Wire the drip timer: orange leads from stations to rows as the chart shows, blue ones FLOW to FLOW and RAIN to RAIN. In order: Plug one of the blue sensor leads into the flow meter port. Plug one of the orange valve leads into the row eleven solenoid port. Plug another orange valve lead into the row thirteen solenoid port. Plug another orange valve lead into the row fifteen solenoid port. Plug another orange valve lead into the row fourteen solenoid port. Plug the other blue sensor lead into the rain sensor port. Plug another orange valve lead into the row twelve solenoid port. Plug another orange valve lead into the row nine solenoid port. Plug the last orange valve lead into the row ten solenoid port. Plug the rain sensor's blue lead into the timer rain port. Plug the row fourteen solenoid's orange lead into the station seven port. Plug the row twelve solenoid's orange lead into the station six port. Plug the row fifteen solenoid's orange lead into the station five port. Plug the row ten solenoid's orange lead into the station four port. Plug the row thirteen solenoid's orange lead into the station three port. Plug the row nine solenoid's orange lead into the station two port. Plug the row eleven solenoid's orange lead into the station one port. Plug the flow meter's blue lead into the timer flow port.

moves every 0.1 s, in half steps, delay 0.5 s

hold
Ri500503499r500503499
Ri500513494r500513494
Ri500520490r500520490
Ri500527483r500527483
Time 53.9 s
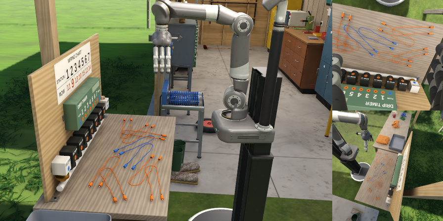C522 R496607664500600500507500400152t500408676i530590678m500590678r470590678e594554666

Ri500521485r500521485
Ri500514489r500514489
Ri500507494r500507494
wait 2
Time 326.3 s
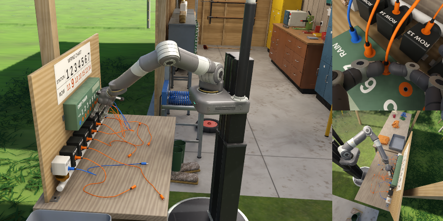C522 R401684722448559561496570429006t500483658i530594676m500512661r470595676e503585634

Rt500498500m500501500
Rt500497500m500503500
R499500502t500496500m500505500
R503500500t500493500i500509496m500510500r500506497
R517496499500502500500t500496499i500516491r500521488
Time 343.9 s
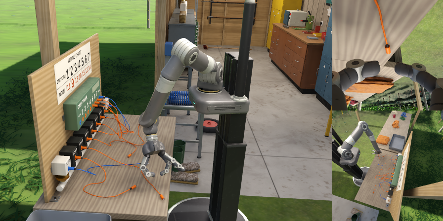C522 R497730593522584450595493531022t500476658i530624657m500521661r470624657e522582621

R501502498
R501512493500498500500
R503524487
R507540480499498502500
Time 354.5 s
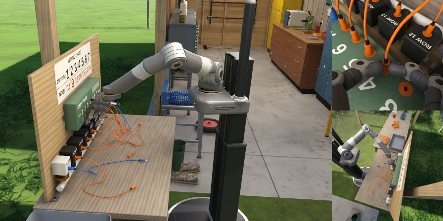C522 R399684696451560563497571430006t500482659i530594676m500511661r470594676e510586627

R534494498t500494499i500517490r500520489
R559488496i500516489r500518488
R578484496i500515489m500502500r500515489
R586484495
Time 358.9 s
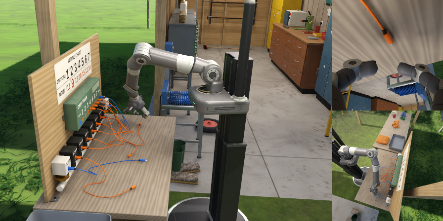C522 R460733791519590540418493556031t500472658i530625657m500526660r470622659e471601698

R490550502
R492550501500502500500
R494542500
R498534499
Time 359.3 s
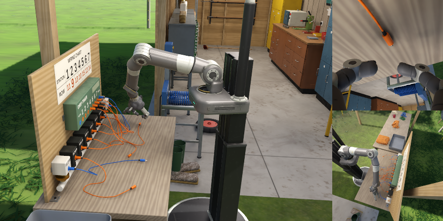C522 R460735791519590540418492556031t500472658i530625657m500526660r470622659e471602698

R501526498
R500514500
hold
hold
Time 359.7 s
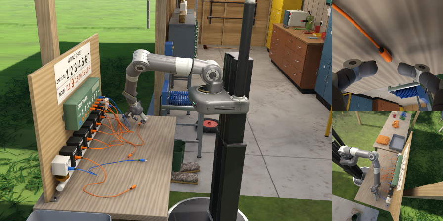C522 R458745791520589540419492558031t500472658i530625657m500526660r470622659e469611699

Rt500504500m500496500r500503497
Rt500505500m500495500
Rm500495500
Rt500503500m500495500r500503497
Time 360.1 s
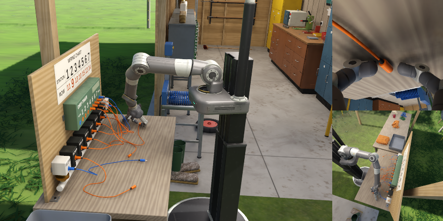C522 R458750791520589540419492558031t500472658i530625657m500526660r470622659e468615700

R500500500t500503500m500495500
Rm500495500
Rt500503500m500495500
Rt500504500m500495500
Rt500504500m500495500
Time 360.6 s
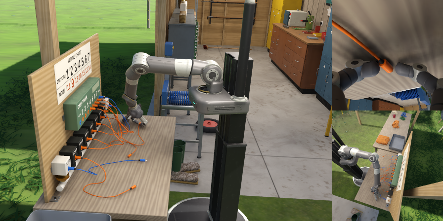C522 R458750791520590540419492558022t500476658i530625657m500521660r470621660e468615701

Rt500499500m500495500
Rt500502498i500499501m500495497r500503497
Rt500508495i500494505m500487491r500500499
Rt500514492i500493506m500480486r500496503
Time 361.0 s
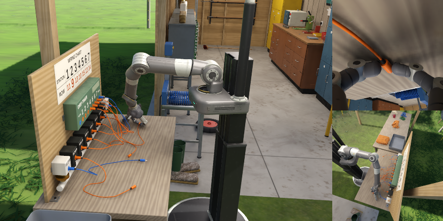C522 R458750791520589540419492558015t500478658i530625657m500516660r470621660e468615701

Rt500515492i500492506m500479486r500494505
Ri500492506m500479487r500494504
Rt500516492i500492506r500496503
Rt500517490i500492506m500476484r500497502
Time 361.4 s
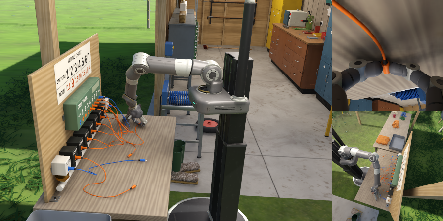C522 R458750791520589540419492558008t500480657i530624657m500511659r470620661e468615701

Rt500519488i500492505m500472480r500495503
Rt500521486i500492505m500469476r500498501
Rt500521485i500492505m500468475r500497502
R504502498i500492505r500496502
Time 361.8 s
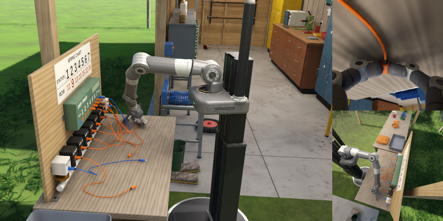C522 R458750791519589540419492557006t500481658i530617663m500511659r470611668e468615701

R518498497r500496502
R534492498
R549484498i500492505r500497502
R561478497i500492505r500496502
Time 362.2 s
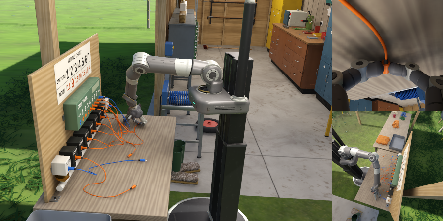C522 R458749791519589541419491557006t500482658i530615665m500511660r470607671e468615701

R562476496t500519487i500492505m500472479r500496502
R562476496t500516490i500492504m500476484r500495502
R562476496t500512492i500491504m500481488r500494503
R562474496t500510494i500491504m500485491r500495502
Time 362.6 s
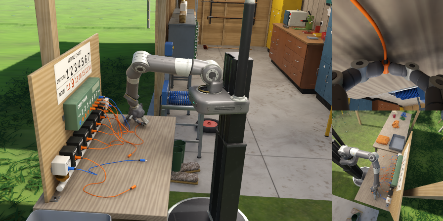C522 R461748791519589541419491557006t500482658i530610667m500511660r470603673e469612701

R555466489500496497500r500497501
R544456477501490493500
R520440459503480487500t500511493i500501500m500483489
R497426442506470481500
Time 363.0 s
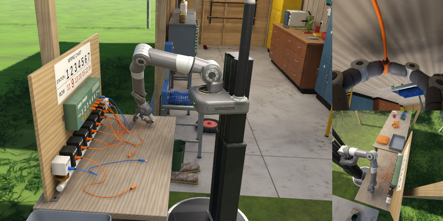C522 R476743790519590540418492557006t500482658i530599674m500511660r470597676e471600705

R485418432507464480500t500514491m500480486r500501499
R481420430508462478500t500516490m500477484
R478422431508462478500t500518488m500474481
R475424428510460479500t500520486m500471478e555482363
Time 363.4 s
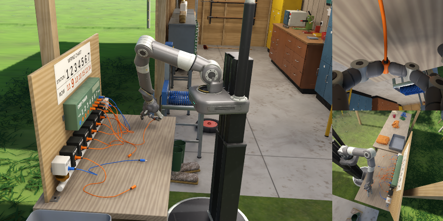C522 R487734786520589542415494552006t500482658i530592677m500511660r470593677e475589700

R472428425509458481500t500521485m500468475e566484369
R470432424509458481500e574486378
R466434423510456479500e582486391
R463436423511454481500e588486402
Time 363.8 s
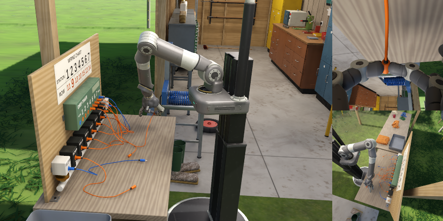C522 R485719774519584550405503530006t500482658i530594676m500511660r470594677e480582679

R460442421510452482500e589488413
R454448418510452482500e587488427
R450454417510452482500e582492442
R446460419510452482500
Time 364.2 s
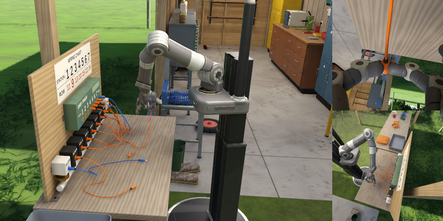C522 R479703758513579560401516500006t500482658i530594676m500511660r470594676e494577652

R442464418510454482500
R440472416510454482500
R436480418510454482500
R433486418510456482500
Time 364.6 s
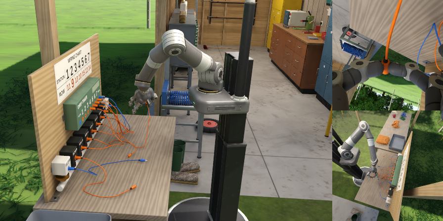C522 R470690741500574568410530467006t500482659i530594676m500511660r470594676e513573634

R433492421510458482500
R431500424510460482500
R428506424512462484500
R427512426512464484500
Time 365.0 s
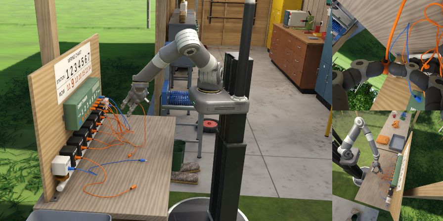C522 R456682720483570570436546439006t500482659i530594676m500511660r470594676e529570625

R427516429513466485500
R427518434513468485500e478540486
R430518450510476488500e471538491
R434514466507484492500e465528501
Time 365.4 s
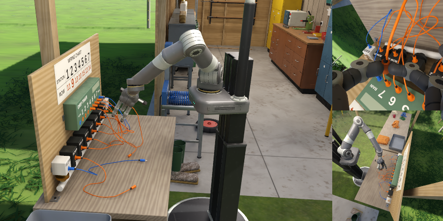C522 R443680705472568568461557428006t500482659i530594676m500511660r470594676e531571624

R445508487
R462502498500496500500m500471478
R480498501t500519486i500499500m500474481r500499501
R494498500t500516489i500495502m500478485r500495502
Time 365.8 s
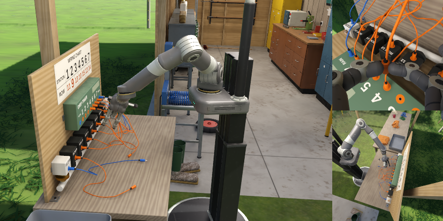C522 R425684688463565566490569428006t500482659i530594676m500511660r470594676e525580621

Rt500512491i500494502m500483489r500494502
Rt500511493i500498501m500486492r500497501
Ri500502500r500502500
hold
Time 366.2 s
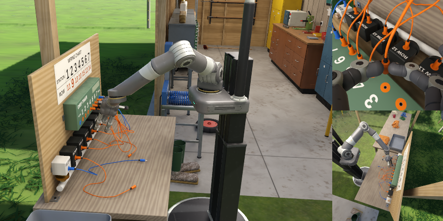C522 R415686685461564566496571429006t500482659i530594676m500511660r470594676e520583622

Ri500503499m500485491r500503499
hold
hold
hold
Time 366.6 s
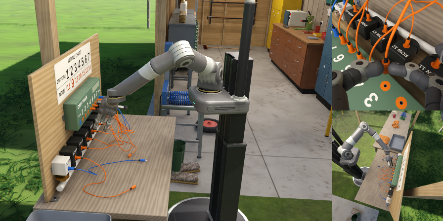C522 R414685685460564566496570429006t500482658i530590678m500511660r470590678e520583623

hold
hold
R484498500500502506500
R469498499502504510500
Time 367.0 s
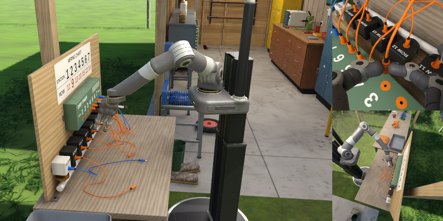C522 R414685685460564566496570429006t500482658i530593677m500511661r470593677e520583623

R459498499502504510500
R456498499501504508500
R462498501499502507500
R472500502
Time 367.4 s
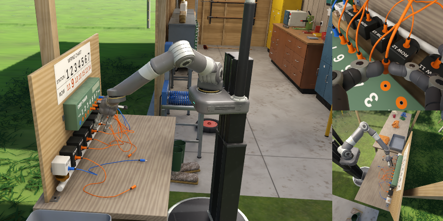C522 R414685685460564566496570429006t500482658i530594677m500511661r470593677e520583623

R485500503
hold
hold
hold
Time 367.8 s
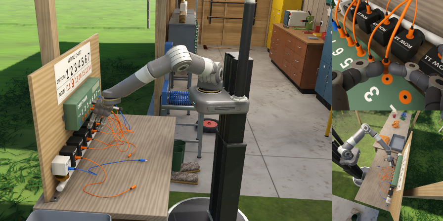C522 R405685685458560568488570430006t500482658i530594677m500511661r470593677e515590622

hold
hold
R496500499501502498500
R493500499
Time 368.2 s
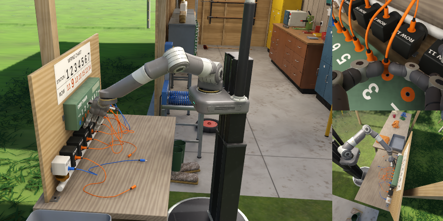C522 R401685685457560567488570430006t500482658i530594677m500511661r470593677e513590623

R492500501
R492498501t500513491i500501499m500482488r500501499
R492498501t500515490m500479485
R489500501t500517489m500475483
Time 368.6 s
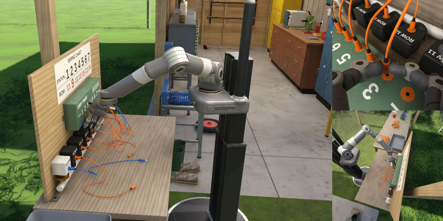C522 R402685685457560567488570430006t500482658i530594677m500511661r470593677e513590623

R490498499t500519487m500473480
R489496498t500521485m500470477
Rt500522484m500468475
R489494498
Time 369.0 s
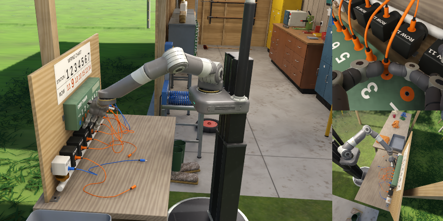C522 R401685685458560568488571430006t500482658i530594677m500511661r470594677e512591624

R486494498
R484494497
R483492498
hold
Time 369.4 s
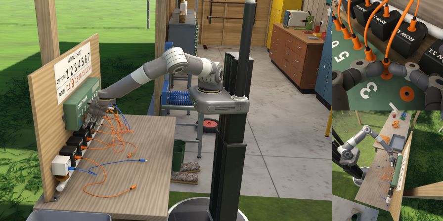C522 R400685685458560568489571430006t500482658i530595676m500511661r470594676e512591624

R483492498t500521485m500468474
hold
hold
R483492498
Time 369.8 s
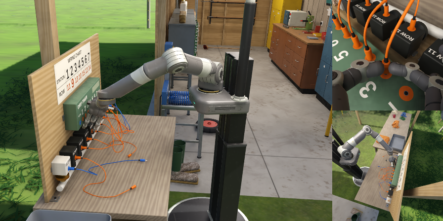C522 R400685684458560568490571431006t500482658i530595676m500511661r470594676e511591624

R481492497
R480490499
R479490497
hold
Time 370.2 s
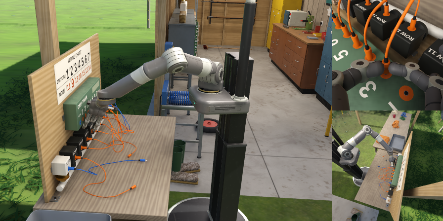C522 R400685685458560568491571431006t500482658i530595676m500511661r470594676e511591624

R477490496
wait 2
R476488497498506506500
R476488497
R474488496
hold
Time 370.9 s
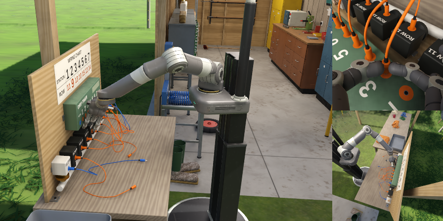C522 R399685685458560568491572431006t500482658i530595676m500511661r470594676e511591624

R474486496
hold
R474486496
hold
hold
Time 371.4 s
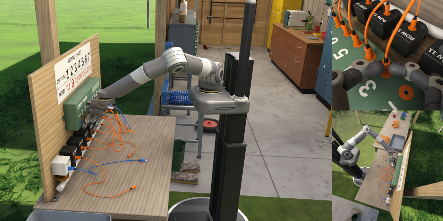C522 R399685685457560568492572431006t500482658i530595676m500512661r470594676e511591624

R486494498499504504500t500519487m500470477
R496498499500502500500t500509494m500485491
R498500499t500499500m500500501
R500500500t500498500m500502500
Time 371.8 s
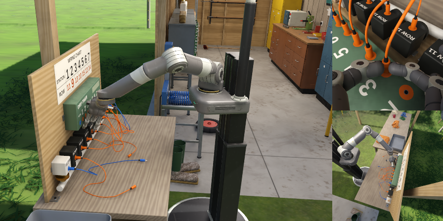C522 R399684684457560568493572432006t500482658i530595676m500512661r470594676e511591624

Rt500497500m500504500
R500500500499502502500t500495500m500505500
R507500501499498502500t500497500i500502499m500505500r500502499
R517500502499496502500
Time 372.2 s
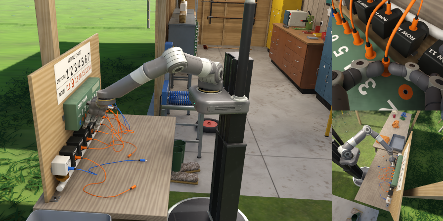C522 R399684684457560568494573432006t500482659i530595676m500511661r470594676e511591624

R520502507500496503500t500501500i500508496r500508496
R516504509502496501500i500518490r500515492
R509504505t500502500i500520488r500517490
Ri500518488r500518488
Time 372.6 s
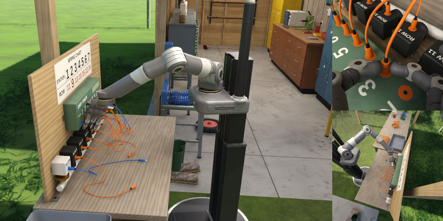C522 R399685684457560568494573432013t500479659i530595676m500515661r470594676e511591624

Ri500512491m500500499r500515490
Ri500508494r500510492
Rt500504500i500505496m500495500r500506495
Rt500505500m500495500
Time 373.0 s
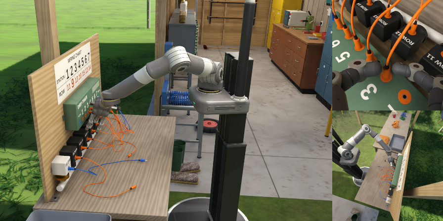C522 R403685685454559566495573432015t500479658i530608669m500517661r470605670e515590622

Rt500505500m500495500
Rt500504500m500495500
Rt500499500m500499500
Rt500507495i500498502m500487492r500497503
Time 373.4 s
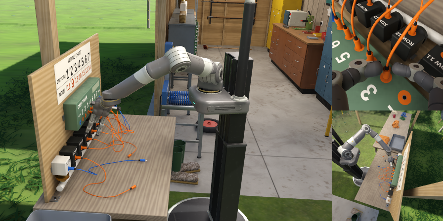C522 R403685685454559566495573432014t500480658i530624658m500517660r470622659e515590622

Rt500515489i500494505m500476482r500493506
Rt500522484i500491508m500467474r500493506
Ri500492507m500469477r500492506
Rt500520487i500492506m500473481r500492506
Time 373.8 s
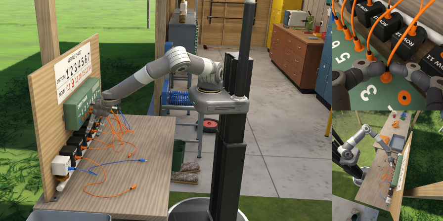C522 R403685685454559566495573432005t500484659i530625657m500513661r470625657e515590622

R498498496t500522485i500492506m500470478r500492506
R491496498499498502500i500494504m500470477r500492505
R484496497t500522484r500492505
R476496495m500469476r500492505
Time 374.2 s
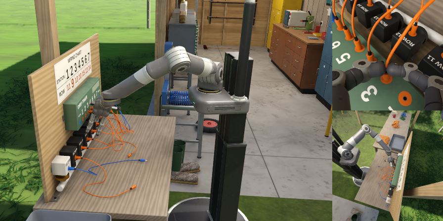C522 R403686686455559567495573432000t500486658i530617663m500508658r470617663e515590622

R471494494r500492505
R468494494r500492504
R467494495
R467492495
